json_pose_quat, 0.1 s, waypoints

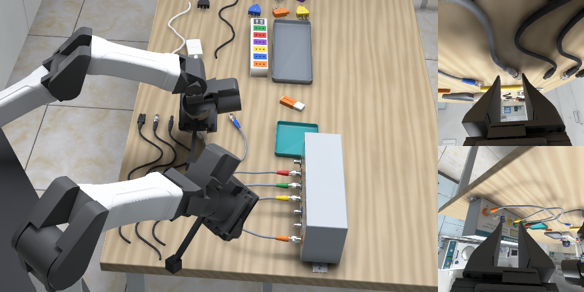R 437 -198 117, 66 12 -74, -19 98 -1, 26. L 565 153 24, 37 55 -75, -84 54 -1, 35. Camera -42 -908 1210, 37 60 -71, 86 -51 2
{"right": {"position": [0.437, -0.198, 0.117], "rotation": [0.360, -0.093, 0.928, 0.030], "gripper": 0.026}, "left": {"position": [0.565, 0.153, 0.024], "rotation": [0.314, -0.450, 0.820, 0.164], "gripper": 0.035}}

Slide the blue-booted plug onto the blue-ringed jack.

{"left": {"position": [0.568, 0.159, 0.014], "rotation": [0.313, -0.452, 0.818, 0.169]}}
